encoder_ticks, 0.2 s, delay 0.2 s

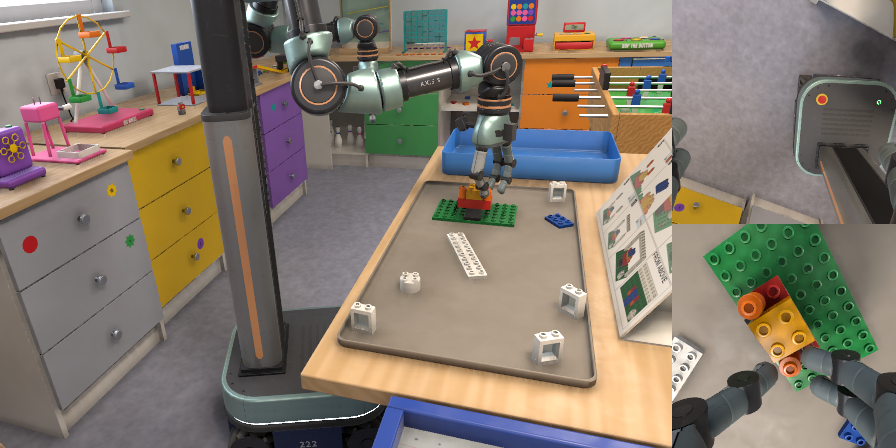R joints 0 15 99 15 -99 -37, 416 -319 836, -1 -1 -100, 78 63 -1, 19, tips 0 -13 146, 12 20 145, -12 26 147. L joints -33 19 131 16 -96 102, 242 280 863, 0 0 -100, 0 -100 0, 126, tips 0 75 145, 12 -74 147, -12 -74 147. Torso joints 811. Base. Camera 108 -1280 1222, 1 91 -42, 100 -4 -6
2049,2221,3175,2217,920,1633,19,0,-13,146,12,20,145,-12,26,147,1672,2261,3544,2227,950,3213,126,0,75,145,12,-74,147,-12,-74,147,811,0,0,2048

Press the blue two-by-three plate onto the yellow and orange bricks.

2059,2231,3207,2229,880,1643,30,0,-24,146,12,23,146,-12,23,147,1672,2261,3543,2227,951,3213,126,0,75,145,12,-74,147,-12,-74,147,811,0,0,2048
